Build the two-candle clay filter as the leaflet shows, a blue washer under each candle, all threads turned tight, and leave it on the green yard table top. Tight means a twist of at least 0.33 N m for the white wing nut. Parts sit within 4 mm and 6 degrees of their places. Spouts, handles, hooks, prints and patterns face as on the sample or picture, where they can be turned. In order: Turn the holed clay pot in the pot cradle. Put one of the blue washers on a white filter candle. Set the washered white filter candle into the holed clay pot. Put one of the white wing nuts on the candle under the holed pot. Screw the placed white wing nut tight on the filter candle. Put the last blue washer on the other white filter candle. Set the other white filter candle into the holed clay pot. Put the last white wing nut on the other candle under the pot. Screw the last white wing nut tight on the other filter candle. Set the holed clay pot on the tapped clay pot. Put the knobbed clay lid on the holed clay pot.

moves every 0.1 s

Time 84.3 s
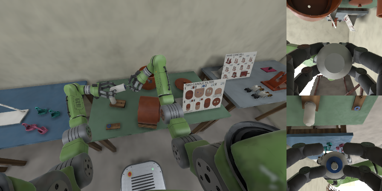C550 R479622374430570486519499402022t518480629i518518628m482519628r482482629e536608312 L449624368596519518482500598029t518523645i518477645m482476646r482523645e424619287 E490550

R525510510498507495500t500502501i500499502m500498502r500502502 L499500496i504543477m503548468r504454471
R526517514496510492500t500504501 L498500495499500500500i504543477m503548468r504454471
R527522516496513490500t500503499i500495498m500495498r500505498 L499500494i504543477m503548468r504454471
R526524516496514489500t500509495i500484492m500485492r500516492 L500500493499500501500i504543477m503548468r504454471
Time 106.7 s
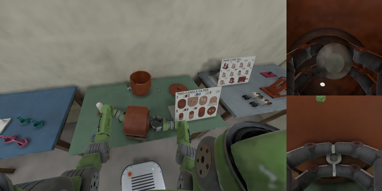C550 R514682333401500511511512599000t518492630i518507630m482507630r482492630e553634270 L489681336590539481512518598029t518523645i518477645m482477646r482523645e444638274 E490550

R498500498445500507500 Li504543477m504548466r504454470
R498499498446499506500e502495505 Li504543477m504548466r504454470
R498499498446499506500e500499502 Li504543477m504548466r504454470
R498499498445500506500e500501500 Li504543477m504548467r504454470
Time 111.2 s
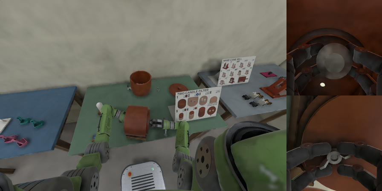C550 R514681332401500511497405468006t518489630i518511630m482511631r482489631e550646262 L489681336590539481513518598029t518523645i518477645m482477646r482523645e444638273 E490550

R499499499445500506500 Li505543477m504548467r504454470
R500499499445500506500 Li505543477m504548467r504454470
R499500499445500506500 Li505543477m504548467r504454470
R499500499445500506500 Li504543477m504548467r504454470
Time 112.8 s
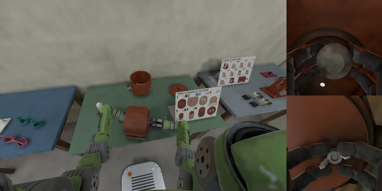C550 R514681332401500511503597526007t518489630i518512631m482511631r482489630e552637267 L489681336590539481512518598029t518523645i518477645m482477646r482524645e444638273 E490550

R501500499445500506500 Li504543477m504548466r504454470
R501499499445500506500 Li504543477m504548466r504454470
R501499499446500506500 Li504543477m504548466r504454470
R502499499461500505500 Li504543477m504548466r504454470
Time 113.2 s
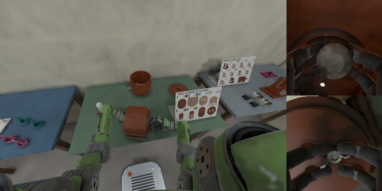C550 R514681333401500511494586449007t518489630i518512631m482511631r482488630e554633270 L489681336590539481513518598029t518523645i518477645m482477646r482524645e444638273 E490550

R501499499482500502500 Li504543477m504548466r504454470
Li504543477m504548466r504454470
Rr500500501 Li504543477m504548466r504454470
R501500499 Li504543477m504548466r504454470
R506500498506500499500i500499500 Li504543477m504548466r504454470
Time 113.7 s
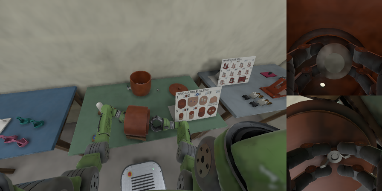C550 R514681333401500511493577436007t518489630i518512631m482511631r482488631e554632271 L489681336590539481513518598029t518523645i518477645m482477646r482524645e444638273 E490550

R512500497514500499500 Li504543477m504548466r504454470
R512499498530500497500e502508498 Li504543477m504548466r504454470e500499501
R506499499545500495500 Li504543477m504548466r504454470
R502499499554500494500 Li504543477m504548466r504454470
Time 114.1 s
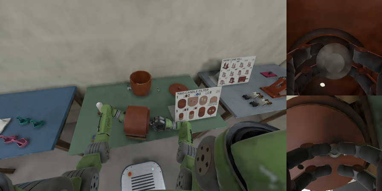C550 R518681332401500511497596472006t518489630i518511631m482511631r482488631e554635270 L489681336590539481513518598029t518523645i518477645m482477646r482524645e444637273 E490550

R500499499557500494500 Li504543477m504548466r504454470
R500499499558500494500 Li504543477m504548466r504454470
R500500499557500494500 Li504543477m504548466r504454470
R500500499557500494500 Li504543477m504548466r504454470
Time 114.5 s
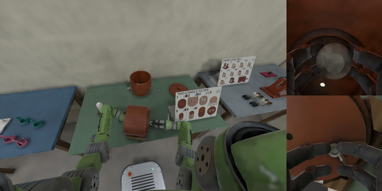C550 R518681332401500511505586551006t518489630i518511631m482511631r482488631e553638267 L489681336590539481513518598029t518523645i518477645m482477646r482524645e444637274 E490550

R500499499557500494500 Li504543477m504548466r504454470
R500499499557500494500 Li504543477m504548466r504454470
R500499499557500494500 Li504543477m504548466r504454470
R500499499558500494500 Li504543477m504548466r504454470
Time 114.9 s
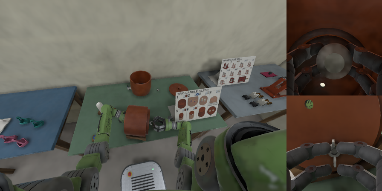C550 R518681332401500510510520597006t518489630i518511631m482511631r482488631e552641266 L489681336590539481513518598029t518523645i518477645m482477646r482524645e444637274 E490550

R500500499558500494500 Li504543477m504548466r504454470
R500500499557501494500 Li504543477m504548466r504454470
R499499499556501494500 Li504543477m504548466r504454470
R494499499547500495500 Li504543477m504548466r504454470
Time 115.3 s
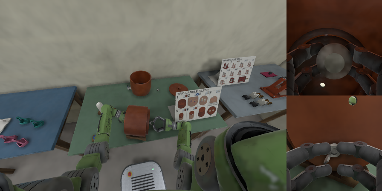C550 R518681332401500511509441580006t518489630i518511631m482511631r482488631e552644264 L489681336590539481513518598029t518523645i518477645m482477646r482524645e444637273 E490550

R486499501532500496500 Li504543477m504548466r504454470
R486499501502500500500 Li504543477m504548466r504454470
R492500499469500503500 Li504543477m504548466r504454470
R498500499450500505500 Li504543477m504548466r504454470
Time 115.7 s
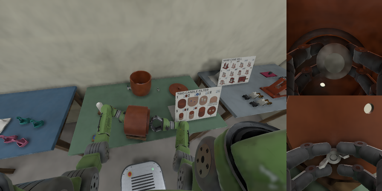C550 R514681333401500511508429570006t518489630i518511631m482511631r482488631e551644263 L489681336590539481513518598029t518523645i518477645m482477646r482524645e444637274 E490550

R499500499445500506500i500501500 Li504543477m504548466r504454470
R499499499445500506500 Li504543477m504548466r504454470
R499499499445500506500r500500499 Li504543477m504548466r504454470
R499499499445500506500 Li504543477m504548466r504454470
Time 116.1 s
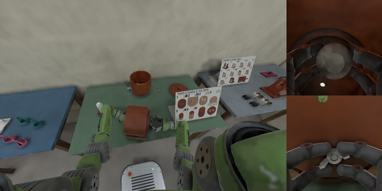C550 R514681333401500511511510599006t518489630i518511630m482511631r482489631e551642264 L489681336590539481513518598029t518523645i518477645m482477646r482524645e444637274 E490550

R500499499445500506500 Li504543477m504548466r504454470
R500499499445500506500 Li504543477m504548466r504454470
R500500499445500506500r500499501 Li504543477m504548466r504454470
R500500499445500506500 Li504543477m504548466r504454470
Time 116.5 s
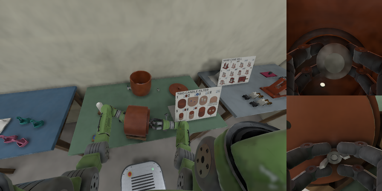C550 R514681333401500511507578562007t518489630i518512630m482511631r482489630e552640266 L489681336590539481513518598029t518523645i518477645m482477646r482524645e444637274 E490550

R500499499445500506500 Li504543477m504548466r504454470
R501499499445500506500 Li504543477m504548466r504454470
R501499499444500506500 Li504543477m504548466r504454470
R501499499445500506500 Li504543477m504548466r504454470
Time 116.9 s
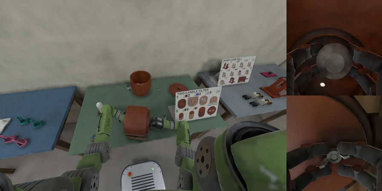C550 R514681332401500511498599487007t518489630i518512631m482511631r482488631e553636268 L489681336590539481513518598029t518523645i518477645m482477646r482524645e444637274 E490550

R501499499446500506500 Li504543477m504548466r504454470
R506499498467500504500 Li504543477m504548466r504454470
R513499498496500500500 Li504543477m504548466r504454470
R513499498525500497500 Li504543477m504548466r504454470
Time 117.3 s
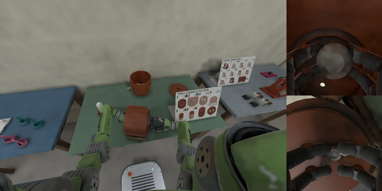C550 R516681332401500511494583444007t518489630i518512631m482511631r482488631e554634270 L489681336590539481513518598029t518523645i518477645m482477646r482524645e444637274 E490550

R507500498545500495500 Li504543477m504548466r504454470
R502500499555500494500 Li504543477m504548466r504454470
R500499499557500494500 Li504543477m504548466r504454470
R499499499557500494500 Li504543477m504548466r504454470
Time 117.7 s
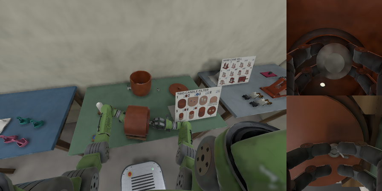C550 R518681332401500511501599512007t518489630i518512631m482511631r482488631e554637268 L489681336590539481513518598029t518523645i518477645m482477646r482524645e444637274 E490550

R499500499558500494500 Li504543477m504548466r504454470
R500500499558500494500 Li504543477m504548466r504454470
R500499499557500494500 Li504543477m504548466r504454470
R500499499557501494500 Li504543477m504548466r504454470
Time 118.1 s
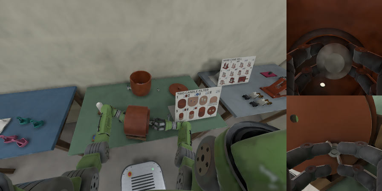C550 R518681332401500510508558581007t518489630i518512631m482511631r482488631e553640266 L489681336590539481513518598029t518523645i518477645m482477646r482524645e444637274 E490550

R500499499558501494500 Li504543477m504548466r504454470
R500499499558500494500 Li504543477m504548466r504454470
R500499499557500493500 Li504543477m504548466r504454470
R500500499557500493500 Li504543477m504548466r504454470
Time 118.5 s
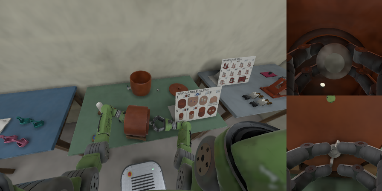C550 R518681332401500511511478597007t518489630i518512631m482511631r482488631e552643265 L489681336590539481513518598029t518523645i518477645m482477646r482524645e444637274 E490550

R500500499557500494500 Li504543477m504548466r504454470
R494499500547500495500 Li504543477m504548466r504454470
R486499501532500497500 Li504543477m504548466r504454470
R487499501517500498500 Lt499470486i504543477m504548466r504454470
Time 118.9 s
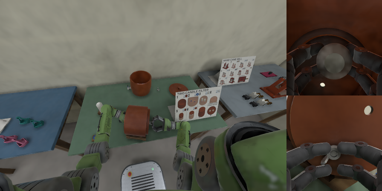C550 R515681332401500511507422563007t518489630i518512631m482511631r482488631e551645263 L489681336590539481513518598029t518523645i518477645m482477646r482524645e444637274 E490550

Li504543477m504548466r504454470
R499499499 Li504543477m504548466r504454470
R500499499500500500500 Li504543477m504548466r504454470
Li504543477m504548467r504454470
